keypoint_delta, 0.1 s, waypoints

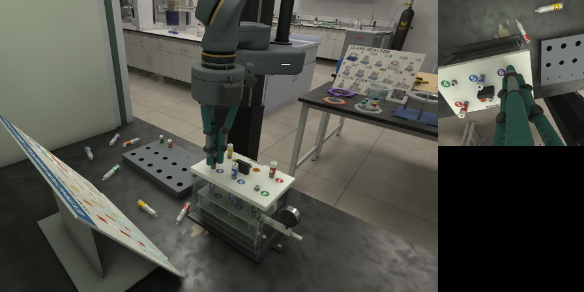R 3 305 505, 0 100 0, -99 0 13, 11. Camera 485, 2 48 88, 100 -5 0

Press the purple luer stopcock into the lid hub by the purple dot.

R500513500489499501511499498
